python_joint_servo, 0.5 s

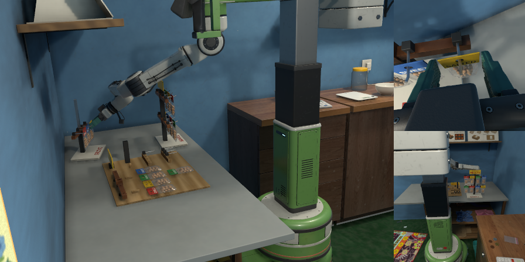R joints 19 62 86 63 -8 -68 -85, 835 -507 931, 79 -22 -58, -26 -96 0, 64. Torso joints 549. Base. Camera 899 1550 1459, -29 -91 -29, -95 31 -6
arm.servo_j([0.340, 1.086, 1.495, 1.107, -0.135, -1.179, -1.479])
arm.gripper.move(0.064)
torso.move(0.549)
base.move(0.000, 0.000, 0.000)

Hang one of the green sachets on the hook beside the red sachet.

arm.servo_j([0.200, 1.100, 1.548, 1.407, -0.220, -1.364, -1.491])
